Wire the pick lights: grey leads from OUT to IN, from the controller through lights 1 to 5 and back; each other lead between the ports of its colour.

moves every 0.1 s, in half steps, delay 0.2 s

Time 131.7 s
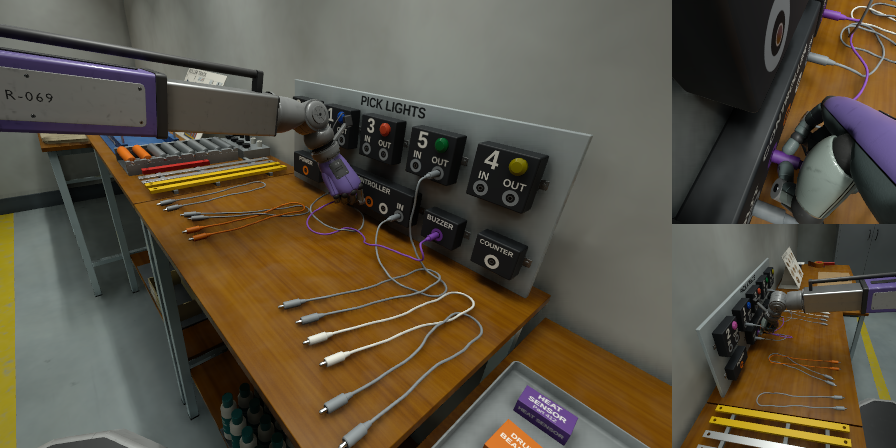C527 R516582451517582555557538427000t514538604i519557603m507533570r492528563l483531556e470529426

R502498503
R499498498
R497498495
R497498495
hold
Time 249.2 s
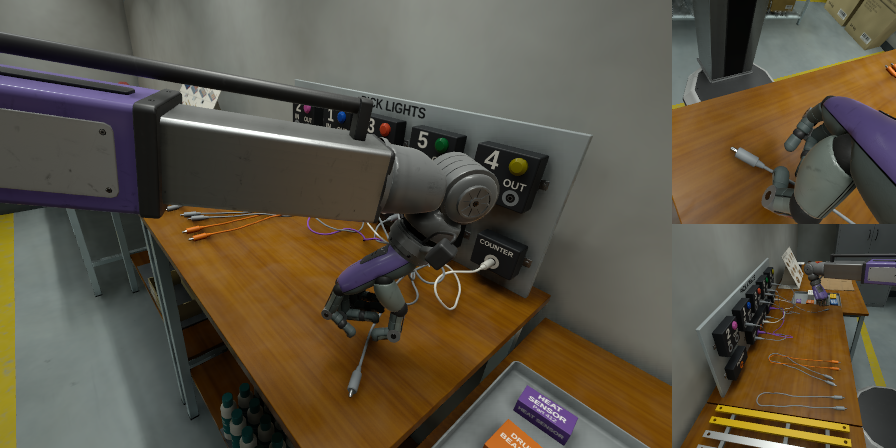C527 R516584333510596475406518529006t517530604i518565605m506536586r492531579l482533570e514528336

R495512486t500502500i500498500
R491526472500502500500t501504499i501496499m500500499r500500498l500500499
R488540465500504500500t500501500i500499500m500500501r500500499l500500501
R489544466500504500500t500502499i500497498m501500500l500499500
R492542477t500506497i501493496m500499497r500499496l501499498
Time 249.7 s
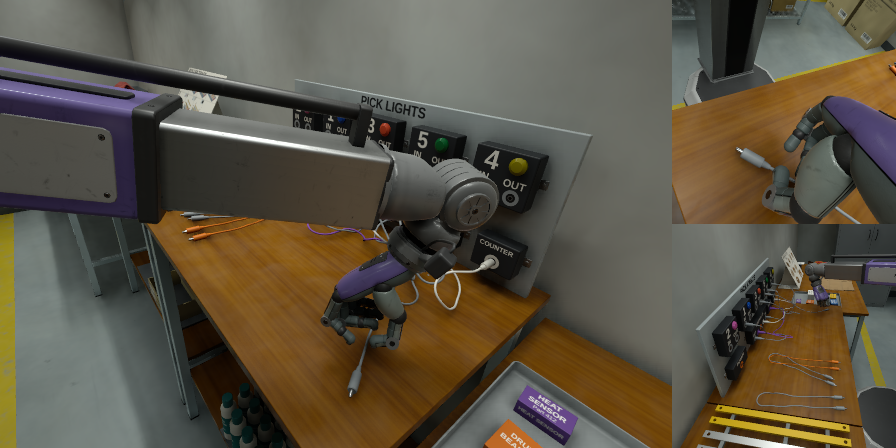C527 R515587330510596475406517530002t518532603i518563605m506536586r492531578l482533570e513532333

R495536486t500499500i500499500m500501500r499500500l500500501
R499530496t500499501i500502501m499500501l500501501
R499524498t500497502r500500501
R500514500m500500501
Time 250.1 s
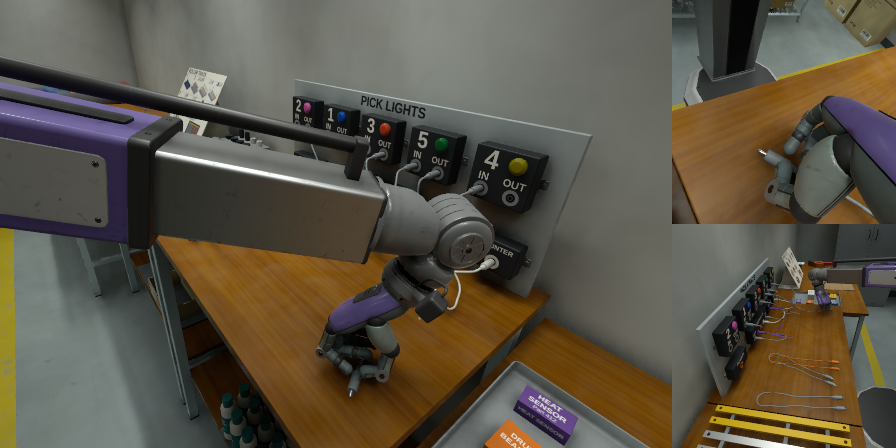C527 R514595326509596475407517531000t518535602i519560603m506536585r491531577l482532569e512538330

Ri499502502
Ri499504503
Rt500503500i499499502
Rt500505500i500498502
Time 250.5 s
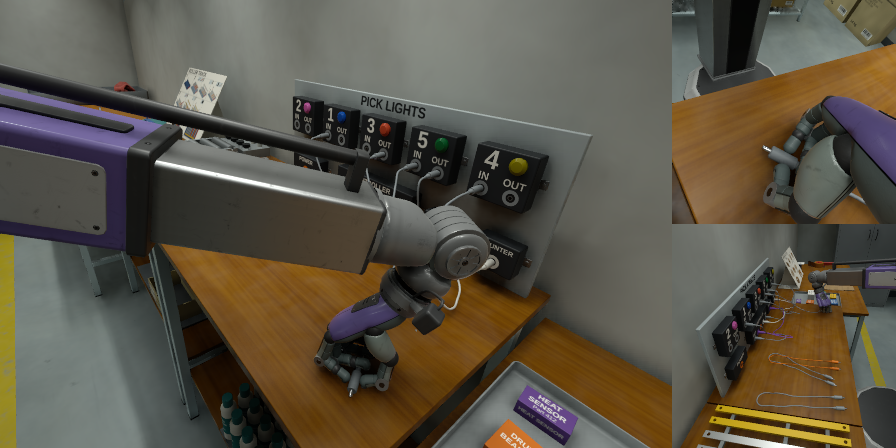C527 R514597326509596475407517531000t518533604i519560602m506536587r491531578l481532570e512540330

hold
Rt500505498i500498501l501500500
Rt502515491i502489494m500499496r500499496l501499497
Rt503524483i504481486m500498496l502499496
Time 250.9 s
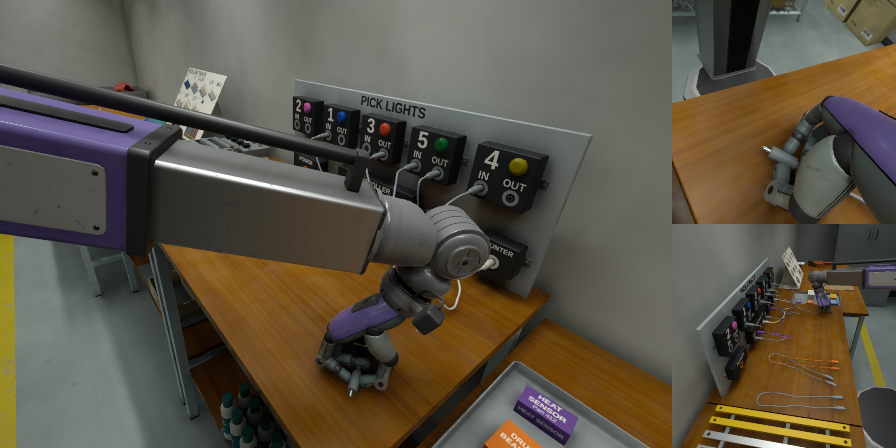C527 R514597326509596475407517531000t518535604i519558602m506536587r491531578l481532570e512539330

Rt504525481i505480483m500498496r500499496
Rt504526481i504479483m500498496r500499496l502500496
Rm500498496r500499496l502500496
Ri505480485m500499496r500499496
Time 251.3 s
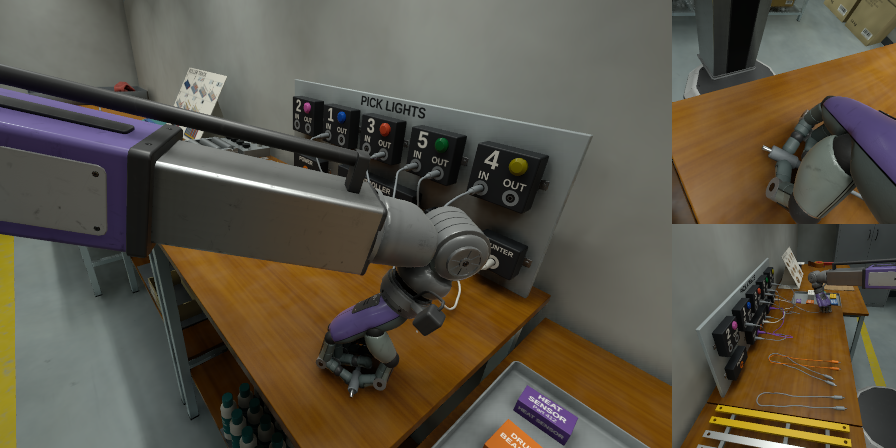C527 R514597326510596475407517531000t518537603i520557601m506534582r492530574l483531566e512540330

Rm500499496r500499496l501499496
Ri505479484m500499496r500499496l500499496
Rm500499496r500499496
Ri505479483m500499496r500499496l500500497
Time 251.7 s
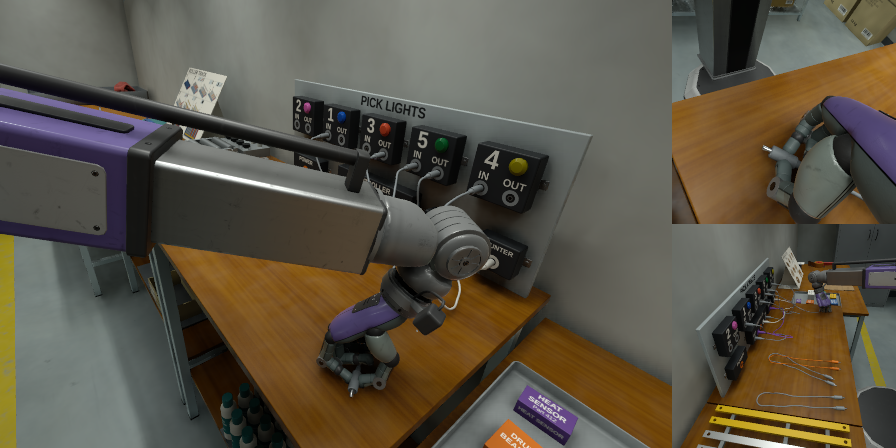C527 R514597326510596475407517531000t517537603i519557602m507533577r492529570l484530561e512540330

Rm500499496r500500496
R499502498
R499486498m500500497r500500497
R500468500502504499500
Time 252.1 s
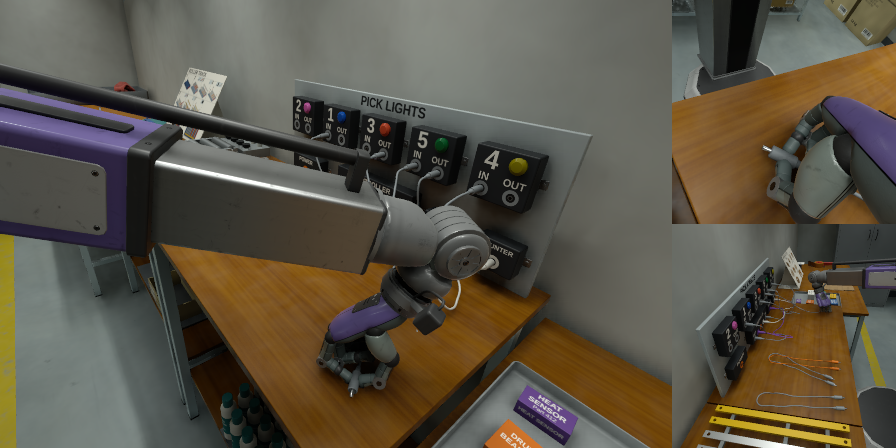C527 R514597326510596475407517531000t517537604i520557602m507532573r492528566l483530557e512539330

R498458501503518498500t504524481i505480485m500501498r500500497l501501499
R498460501505532497500t504521485i504483489m500500498r500500497l500501498
R498470501509548496500t503517488i503487492m500500497r500500496
R501476504512558492500t502513491i502490495
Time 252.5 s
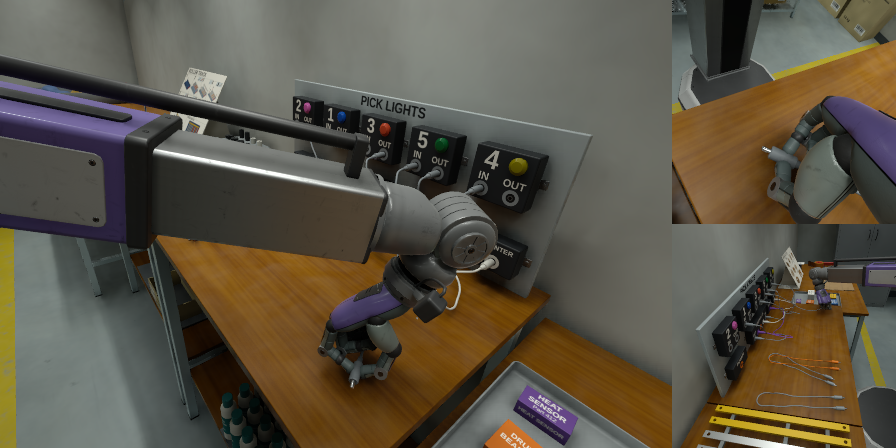C527 R514591326508597475410518541000t517537605i519557602m507532570r492528564l483531556e512534327

R506484508513562491500t502514490i502489493m500500499r500501499
R509486513512564489500t503517488i503486491m500500501l501500501
R513486515510566491500t503520485i503484488
R517484518507566493500t504522484i503482486m500501501l501500502
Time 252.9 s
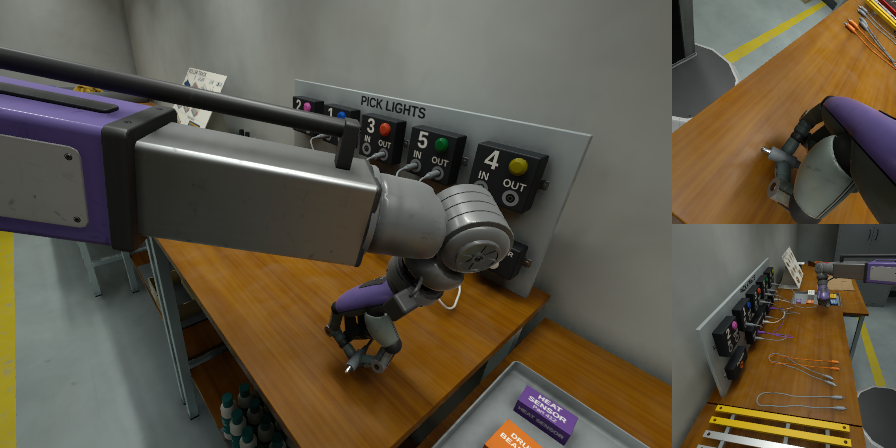C527 R515587328504598481434518573000t517537605i521558603m507532568r492529563l483531555e509530318

R523480520506566494500t505524481i504480484
R526480524504566495500t506526479i505479482
R528478524502566496500
R530480526502568499500i505479483
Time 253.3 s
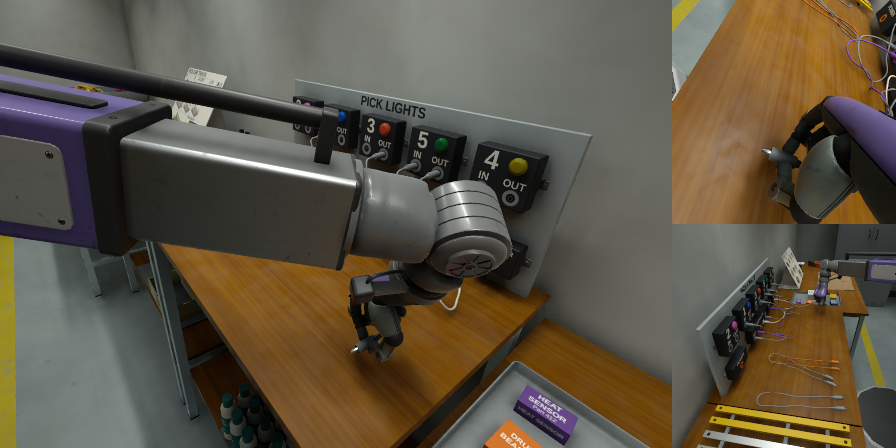C527 R519584332500599483473516595000t517537604i519557602m507533570r493529563l483531556e505527314

R531480528503566501500
R532480526503566501500
R532480526503566501500
R532478526502566503500
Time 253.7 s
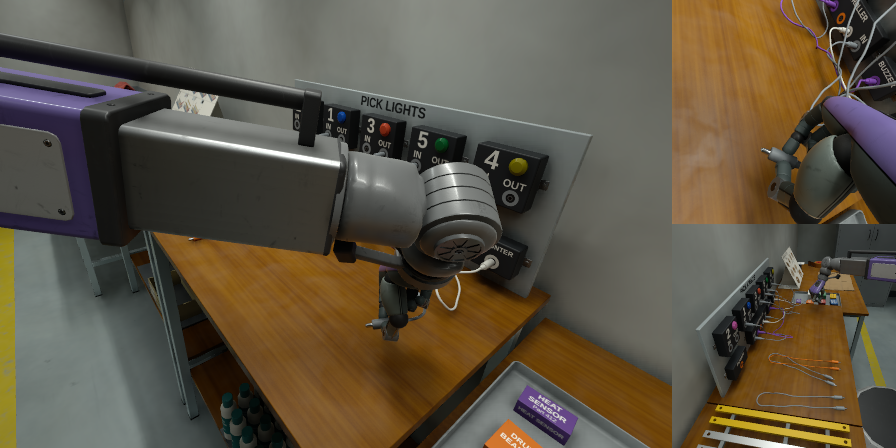C527 R525580337492599486517515597000t517537605i519557602m507533570r493529563l483531556e503524315

R532476526503566505500
R532474526505566504500
R532474526507566503500
R531472528508566504500
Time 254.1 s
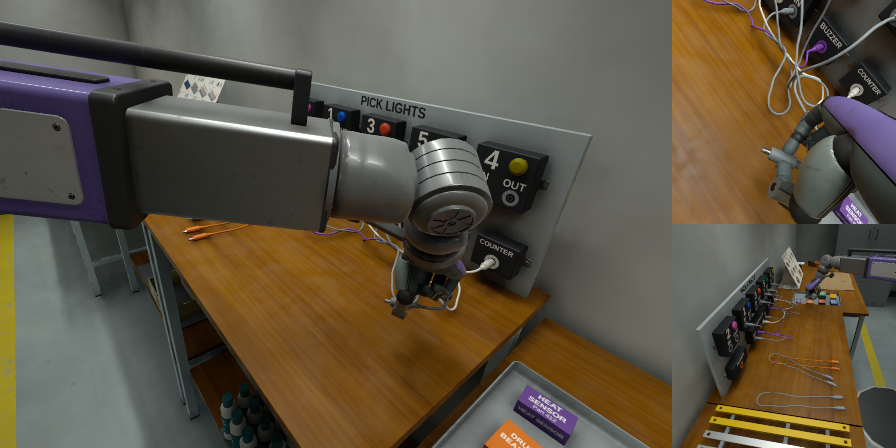C527 R531576342484599493557515581000t517537605i519557602m507533570r493529563l483531556e501521319

R532470526509566506500
R532468526509566506500
R532468526509564503500
R533466528511566502500
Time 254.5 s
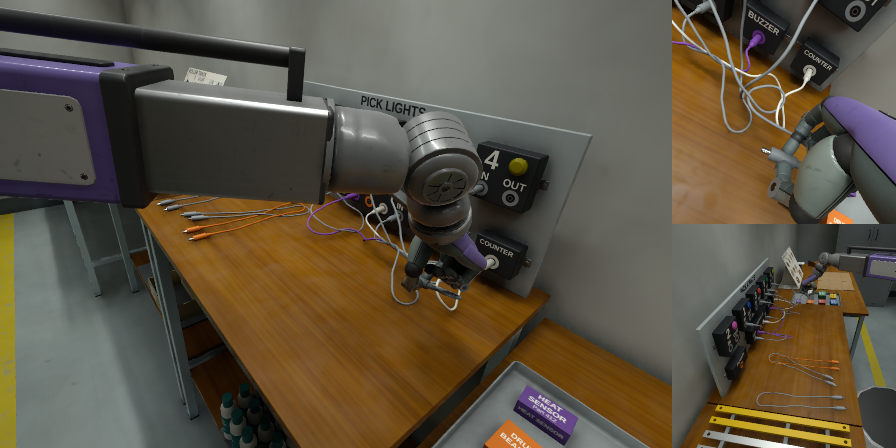C527 R537570348480598506585514550000t517537605i519557602m507533570r493529563l483531556e500517325

R535466530513566501500
R535468530513566501500
R535468530513564501500
R536468531513564498500
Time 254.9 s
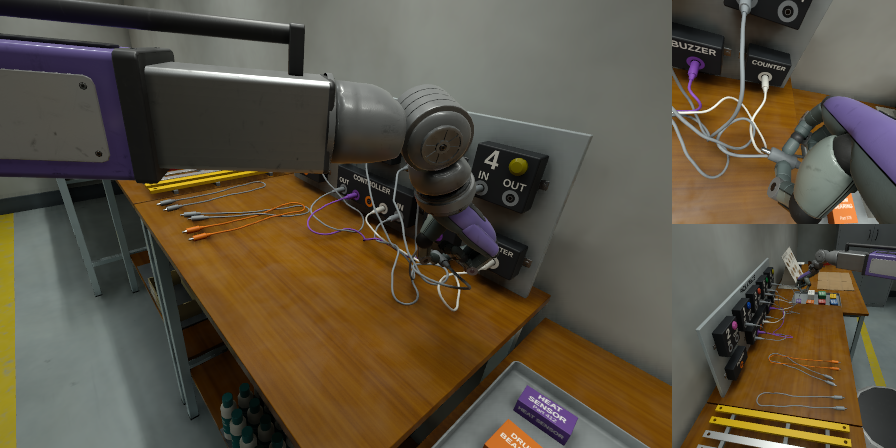C527 R544564354484596522599514510000t517537605i519557602m507533570r493529563l483531556e500512333

R538466535515564497500t506526477
R538466535517564496500
R542466537516564494500
R542468537514564493500
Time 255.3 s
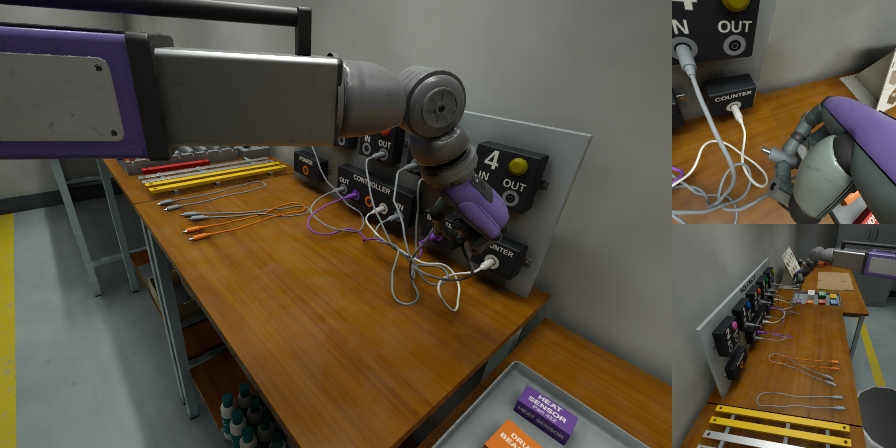C527 R552558361497594535594514470000t518537605i519557602m507533570r493529563l483531556e501509343

R543472539513560491500
R540478538512556489500
R537486533509548492500
R532492529506538494500
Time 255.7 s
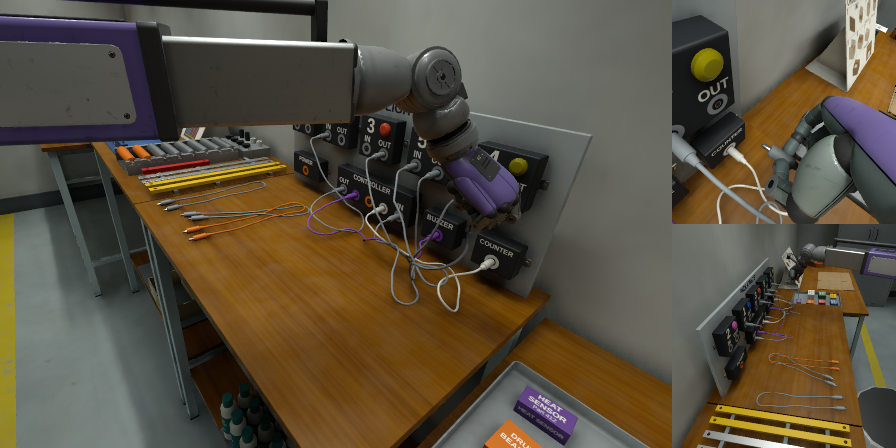C527 R561552369518590540576514436000t520537604i519557602m507533570r493529563l483531556e505506355

R531498525502524496500
R527502523
R517502515
hold
